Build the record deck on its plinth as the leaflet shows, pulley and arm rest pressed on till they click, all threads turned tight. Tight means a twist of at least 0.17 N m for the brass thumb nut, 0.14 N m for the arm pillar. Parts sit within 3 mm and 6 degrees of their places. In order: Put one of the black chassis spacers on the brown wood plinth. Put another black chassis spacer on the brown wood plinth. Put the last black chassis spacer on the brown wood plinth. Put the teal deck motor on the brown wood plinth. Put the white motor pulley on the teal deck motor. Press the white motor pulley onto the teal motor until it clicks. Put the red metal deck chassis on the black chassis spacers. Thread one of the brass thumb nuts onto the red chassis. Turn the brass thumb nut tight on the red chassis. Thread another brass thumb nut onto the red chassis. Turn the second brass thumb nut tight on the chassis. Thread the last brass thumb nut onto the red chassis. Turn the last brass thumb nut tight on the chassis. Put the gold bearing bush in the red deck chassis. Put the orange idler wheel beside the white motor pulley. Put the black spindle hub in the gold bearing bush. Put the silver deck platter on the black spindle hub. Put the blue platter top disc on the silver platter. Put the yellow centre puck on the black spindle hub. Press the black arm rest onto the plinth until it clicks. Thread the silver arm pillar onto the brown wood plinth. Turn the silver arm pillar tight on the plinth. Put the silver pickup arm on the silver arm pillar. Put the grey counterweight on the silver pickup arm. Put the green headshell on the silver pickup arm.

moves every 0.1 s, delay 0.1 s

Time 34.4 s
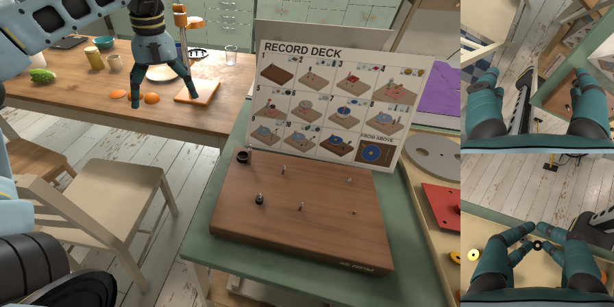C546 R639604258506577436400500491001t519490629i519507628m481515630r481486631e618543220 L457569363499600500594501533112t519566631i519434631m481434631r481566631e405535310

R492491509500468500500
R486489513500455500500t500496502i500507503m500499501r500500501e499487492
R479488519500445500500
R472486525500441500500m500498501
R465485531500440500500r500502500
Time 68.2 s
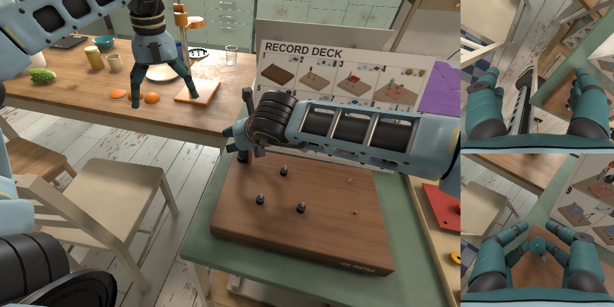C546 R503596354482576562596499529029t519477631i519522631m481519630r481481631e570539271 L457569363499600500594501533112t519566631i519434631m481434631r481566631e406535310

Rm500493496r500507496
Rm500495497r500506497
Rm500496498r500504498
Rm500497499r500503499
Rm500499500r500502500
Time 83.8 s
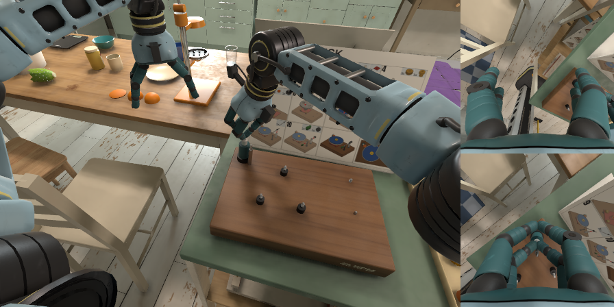C546 R501589355478594527577500563000t519495632i519507632m481505631r481493631e551542273 L457569363499600500594501533112t519566631i519434631m481434631r481566631e406535310

R500511498
R500513498i500494497
R501511499t500504498
hold
hold
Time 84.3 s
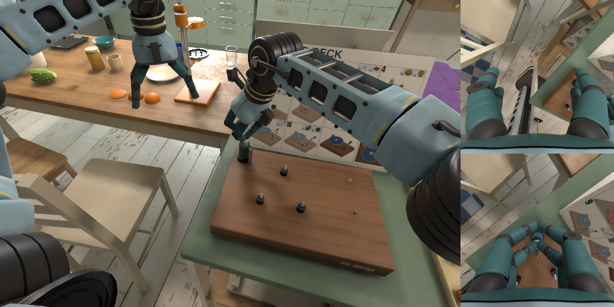C546 R501590356478594527578500563000t519495631i519507631m481506631r481493630e552542274 L457569363499600500594501533112t519566631i519434631m481434631r481566631e406535311

Rt500503498
hold
Ri500495498r500504499
R501509499
R501505499t500503499
R501501499m500495499
R500497499
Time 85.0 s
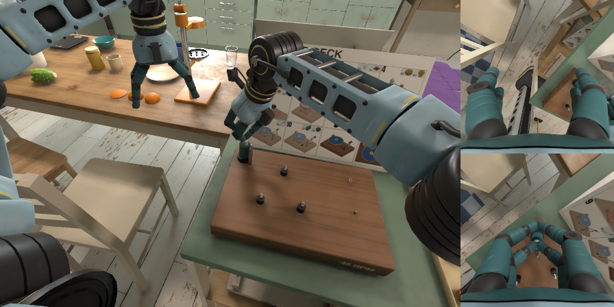C546 R502590356478594526578500563000t519494631i519507631m481506630r481493630e551542274 L458569363499600500594501533112t519566631i519434631m481434631r481566631e406535311

R500494498
R500494498t500503498
hold
Rt500502499i500496498m500496498r500504498
Rt500502499
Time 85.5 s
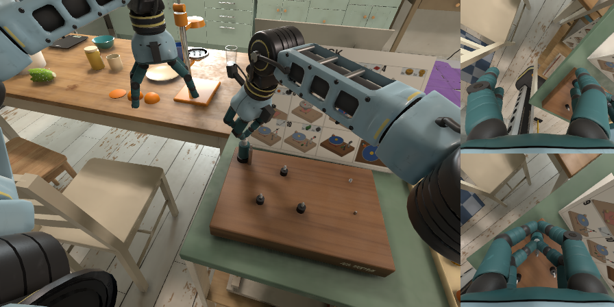C546 R501588355478594526578500563000t519494631i519507631m481505631r481493631e551541273 L457569363499600500594501533112t519566631i519434631m481434631r481566631e406535310

Rm500496498
Rt500502499r500504498
Rt500498500i500501499m500501499r500500499
Rt500490500i500509500m500509500r500493500
Rt500486500i500514500m500514500r500488500
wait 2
Ri500503500
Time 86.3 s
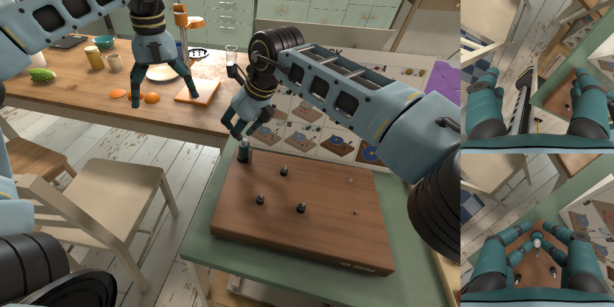C546 R501588355478594527578500563017t519483631i519516631m481514631r481485631e551541273 L457569363499600500594501533112t519566631i519434631m481434631r481566631e406535310

Rt500501500m500501500
Ri500499500
R501503497r500501500
R501507498
R501510498
R500510498t500501500i500499500m500499500
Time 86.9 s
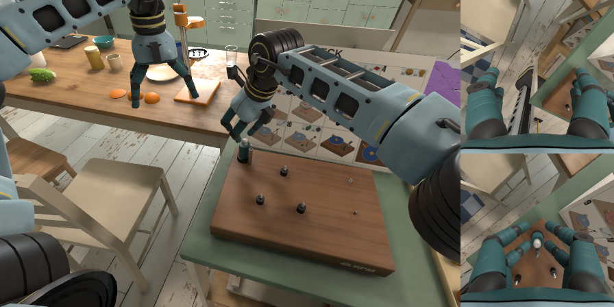C546 R501589355478594527578500563023t519481631i519520631m481519631r481481631e552542274 L457569363499600500594501533112t519566631i519434631m481434631r481566631e406535310

R500507497
hold
hold
hold
hold
hold
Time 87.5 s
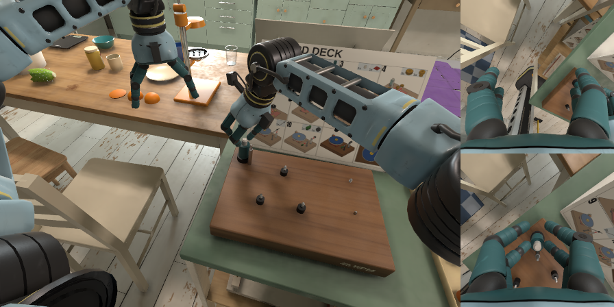C546 R501592355478594527578500563021t519482631i519519631m481518631r481481631e552543274 L457569363499600500594501533112t519566631i519434631m481434631r481566631e406535310

Rt500504500i500496500m500496500r500504500
hold
Rt500504500i500496500m500496500r500504500
Rt500503500i500496500m500496500r500504500
Rt500504499i500493498m500493498r500507498
Rt500510496i500484493m500484493r500516493
Rt500514493i500479489m500477488r500522489
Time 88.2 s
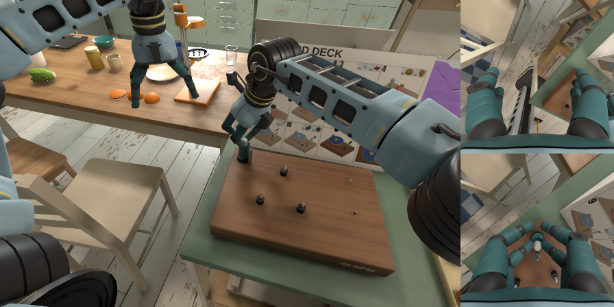C546 R501592355478594527578500563007t519488630i519511630m481513631r481487631e552543274 L457569363499600500594501533112t519566631i519434631m481434631r481566631e406535310

Rt500509496i500486493m500481491r500519491
R501499498t500502499i500495498m500487494r500513494
Rt500495502i500506502m500497499r500503499
Rt500494502i500507502m500498499r500501499
Ri500506502r500502499
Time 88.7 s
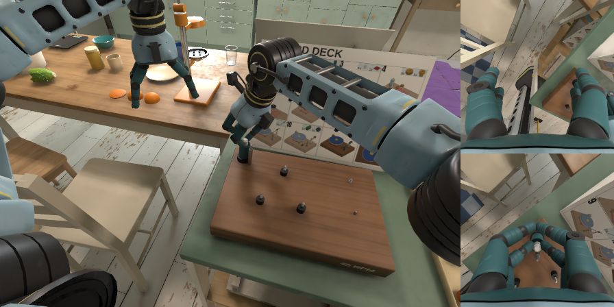C546 R501592355478594527578500563000t519490629i519507628m481513630r481487630e552543274 L457569363499600500594501533112t519566631i519434631m481434631r481566631e406535310

Rt500502499i500498499m500492497r500508497
R501497498t500508496i500489495m500485493r500515493
R501495498t500513494i500482491m500478489r500522489
R501494498t500509496i500486493r500521490
Rt500502500i500497499m500488495r500512495
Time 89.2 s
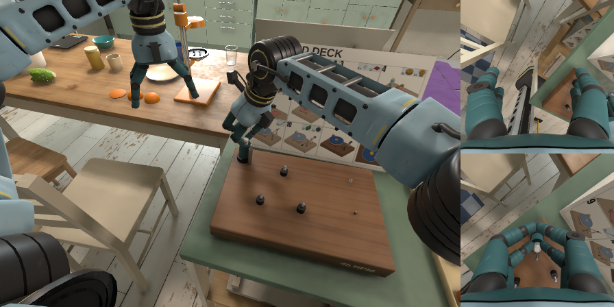C546 R501592355478594527578500563000t519493627i519504627m481511630r481488630e552543274 L457569363499600500594501533112t519566631i519434631m481434631r481566631e406535310

R500497498t500495503i500507503m500498500r500502500
Rt500494502i500508503m500499500r500501500
Rt500496501i500506502m500498499
R501499497t500502499i500497499m500491496r500509497
Rt500508497i500488495m500484493r500516493
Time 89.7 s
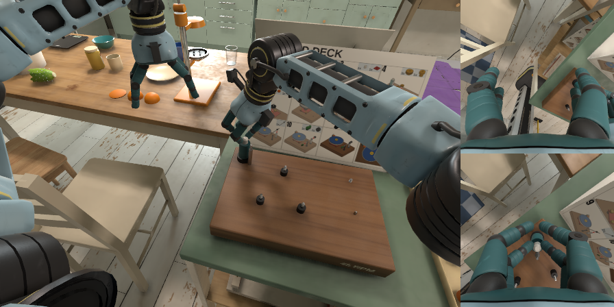C546 R501591355478594527577500563007t519488630i519511629m481513631r481487631e552543274 L457569363499600500594501533112t519566631i519434631m481434631r481566631e406535310

Rt500511495i500484492m500480490r500520490
Ri500488494m500481491r500518491
Rt500501500i500499499m500491496r500509496
Rt500494503i500508503m500499500r500500499
Rt500494502r500501500
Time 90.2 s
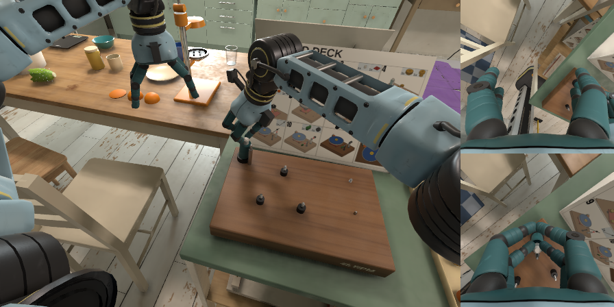C546 R501591355478594527578500563000t519492628i519505627m481511630r481489630e552542274 L457569363499600500594501533112t519566631i519434631m481434631r481566631e406535310

R501498497t500496501
Rt500502499i500497499m500494497r500507498
Rt500508497i500489495m500487494r500512494
Rt500510496i500485493m500483492r500516492
Rm500486493r500513493
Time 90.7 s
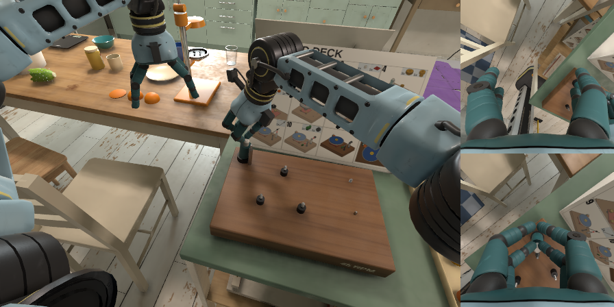C546 R501590355478594527578500563000t519492628i519505627m481507628r481492628e552542273 L457569363499600500594501533112t519566631i519434631m481434631r481566631e406535310

Rt500503499i500496499m500493497r500506498
R501497497t500497502i500506503m500503501r500497502
R501495497t500493503i500509504m500507503r500492503
R501495497t500495503r500494503
Rt500497501
Ri500502501r500499501
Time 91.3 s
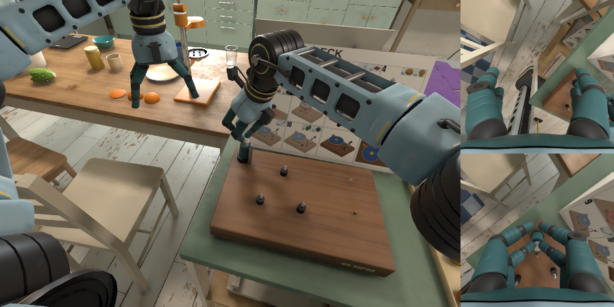C546 R501589355478594527578500563008t519487631i519511630m481511630r481489630e552542273 L457569363499600500594501533112t519566631i519434631m481434631r481566631e406535310

Rt500501500i500500501
hold
Rt500495500i500506500m500506500r500494500
Rt500494500
hold
Ri500502500
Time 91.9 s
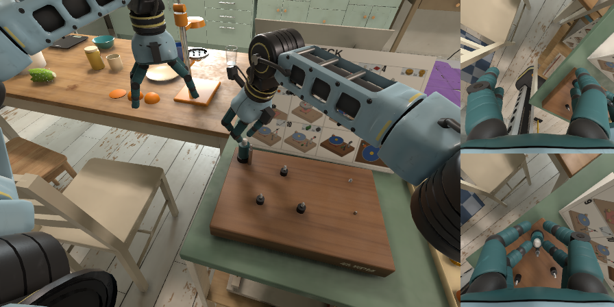C546 R501589355478594527578500563019t519483631i519517631m481517631r481483631e552542273 L457569363499600500594501533112t519566631i519434631m481434631r481566631e406535310

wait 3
R500502498
R500506498
R501508498
R501508498
R501505498
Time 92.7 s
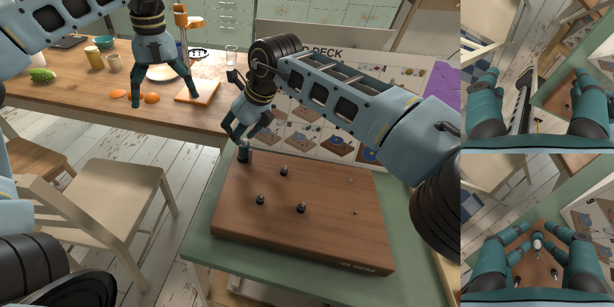C546 R501591355478594527577500563021t519481631i519518631m481518631r481481631e552542274 L457569363499600500594501533112t519566631i519434631m481434631r481566631e406535310

hold
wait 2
Rt500505500i500495500m500495500r500505500
hold
Rt500505500i500495500r500505500
Rt500503499i500496499m500497499r500504499
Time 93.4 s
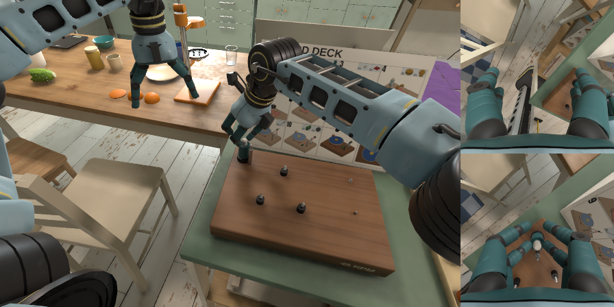C546 R501592355478594527578500563014t519485631i519515631m481515631r481484631e553543274 L457569363499600500594501533112t519566631i519434631m481434631r481566631e406535310

Rt500507497i500489496m500490496r500511496
Rt500510495i500484492m500483492r500517492
Ri500487494m500485493r500515493
Rt500503499i500494497m500487495r500513495
Rt500497502i500504502m500496499r500503499
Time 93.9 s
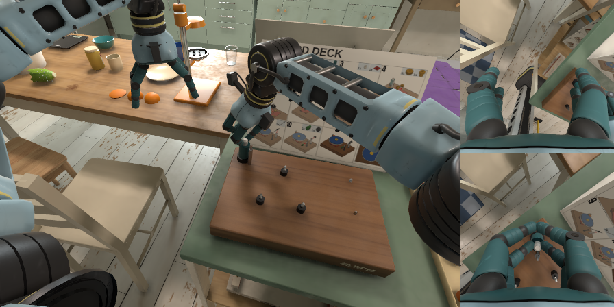C546 R501592355478594527578500563000t519493628i519505627m481512630r481488630e553543274 L457569363499600500594501533112t519566631i519434631m481434631r481566631e406535310

Rt500496502i500505502m500498499r500502499
R501498498m500497499
R501497498t500497502i500505503m500499501r500501501
R501496498t500498501i500504502
R500495498
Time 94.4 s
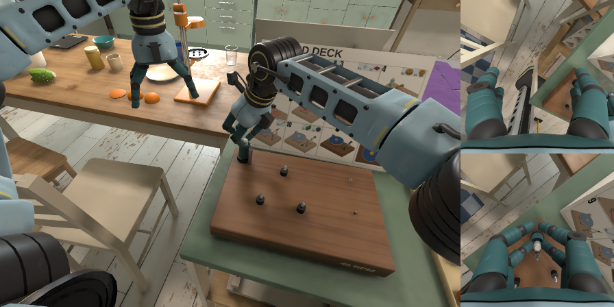C546 R501592355478594527578500563005t519489630i519510630m481514631r481486631e552543274 L457569363499600500594501533112t519566631i519434631m481434631r481566631e406535310

R500495498m500498500r500503500
Rm500497499r500503499
Rr500503499
hold
Rr500503499
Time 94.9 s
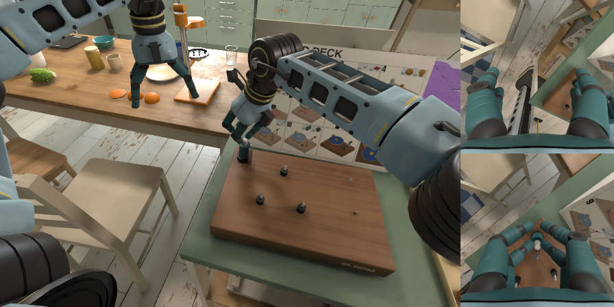C546 R501591355478594527578500563009t519487631i519512631m481513632r481487632e552542274 L457569363499600500594501533112t519566631i519434631m481434631r481566631e406535310

Rm500497499
Rt500488500i500512500m500510499r500490498
Rt500484500i500516500m500517499r500483498
Rt500487500m500517499r500484499
Rm500509500r500491500
Rm500502500r500498501
hold
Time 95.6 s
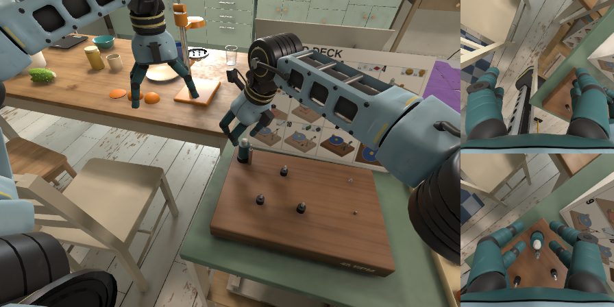C546 R501591355478594527578500563038t519472631i519527631m481529631r481472630e552542274 L457569363499600500594501533112t519566631i519434631m481434631r481566631e406535310

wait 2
R501493497
R501483497
R505479496500501500500
R512483494500504499500
R528492489500512499500e530486495
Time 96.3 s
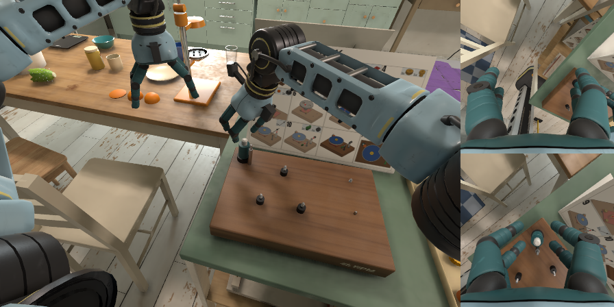C546 R502586355478594527578500563040t519472631i519528631m481528631r481472631e552540273 L457569363499600500594501533112t519566631i519434631m481434631r481566631e406535310

R547500483499523499500e549483489
R562504477499533500500e558481484
R571507474498539500500e555481479
R575509473498544500500
R576510474497547500500
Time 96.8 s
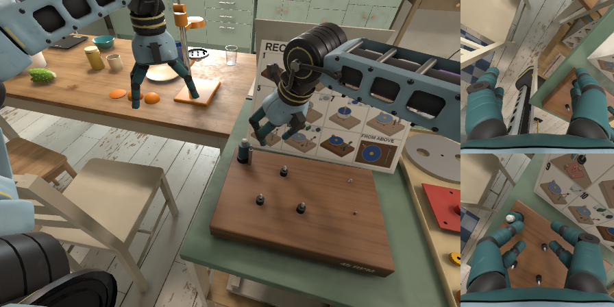C546 R523586348490594532595500530040t519472631i519528631m481528631r481472631e573532268 L457569363499600500594501533112t519566631i519434631m481434631r481566631e406535310

R576511475497550500500
R576512476497553501500
R577513477497555501500
R577514477497556501500
R577514477498556500500e515500487
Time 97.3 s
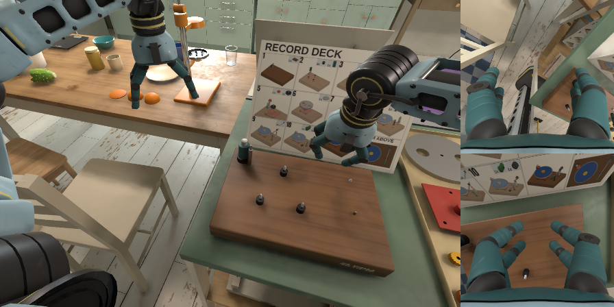C546 R558592338513595527589501454040t519472631i519528631m481528631r481472631e590528257 L457570363500600500594501533112t519566631i519434631m481434631r481566631e406535310

R576514476498555500500e514502488
R577513476498552501500e515505488
R577512476499548501500
R578511476499543501500
R578510475499539500500
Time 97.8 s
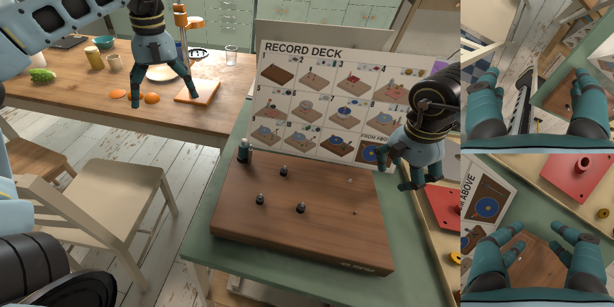C546 R593598328526596508525501403040t519472631i519528631m481528631r481472631e598529251 L457569363500600500594501533112t519566631i519434631m481434631r481566631e406535310

R577508476499533500500
R573508477500525500500
R562509480500517500500
R547512484e509518495
R530510489
